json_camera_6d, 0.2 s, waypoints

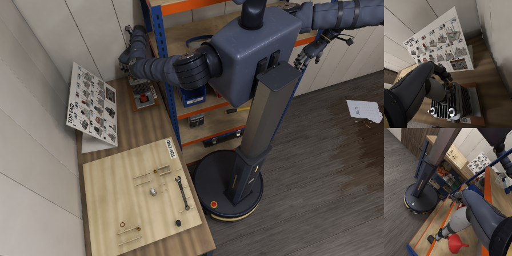R 602 -322 1259, 3 56 83, -88 41 -24, 96, tips 15 -12 123, 21 106 124, 4 106 125, -13 107 122, -28 104 102. L -358 -339 1375, 0 53 85, 77 -53 34, 17, tips 15 -30 124, 24 -63 125, 7 -62 126, -10 -41 66, -21 -39 59. Base. Camera 1135, -4 -55 -83
{"right": {"position": [0.602, -0.322, 1.259], "rotation": [0.474, 0.723, -0.503, -0.880, 0.411, -0.238], "gripper": 0.096, "thumb": [0.015, -0.012, 0.123], "index": [0.021, 0.106, 0.124], "middle": [0.004, 0.106, 0.125], "ring": [-0.013, 0.107, 0.122], "little": [-0.028, 0.104, 0.102]}, "left": {"position": [-0.358, -0.339, 1.375], "rotation": [-0.633, -0.656, 0.411, 0.774, -0.535, 0.339], "gripper": 0.017, "thumb": [0.015, -0.030, 0.124], "index": [0.024, -0.063, 0.125], "middle": [0.007, -0.062, 0.126], "ring": [-0.010, -0.041, 0.066], "little": [-0.021, -0.039, 0.059]}, "base": [0.000, 0.000, 0.000]}

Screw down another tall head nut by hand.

{"right": {"position": [0.602, -0.321, 1.260], "rotation": [0.478, 0.721, -0.501, -0.878, 0.414, -0.241], "gripper": 0.096, "thumb": [0.015, -0.012, 0.123], "index": [0.021, 0.106, 0.124], "middle": [0.004, 0.106, 0.125], "ring": [-0.013, 0.107, 0.122], "little": [-0.028, 0.104, 0.102]}, "left": {"position": [-0.359, -0.338, 1.376], "rotation": [0.127, -0.838, 0.531, 0.992, 0.108, -0.065], "gripper": 0.008, "thumb": [0.015, -0.036, 0.124], "index": [0.024, -0.055, 0.125], "middle": [0.007, -0.061, 0.125], "ring": [-0.010, -0.041, 0.066], "little": [-0.021, -0.039, 0.059]}, "base": [0.000, 0.000, 0.000]}
